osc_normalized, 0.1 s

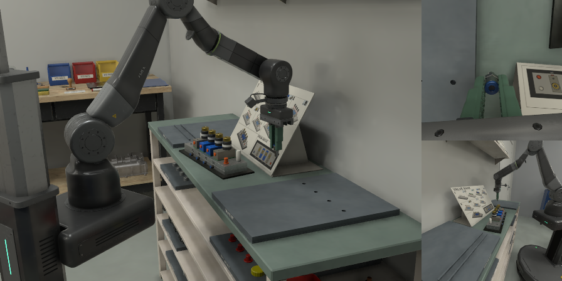R 509 -323 125, 0 -1 -100, 44 90 0, 16. Base. Camera -715 -1007 548, 76 58 -28, 60 -80 -3

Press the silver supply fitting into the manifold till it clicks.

[0.008, 0.145, 0.048, 0.000, 0.000, 0.000, 1.00, 0.000, 0.000, 0.000]
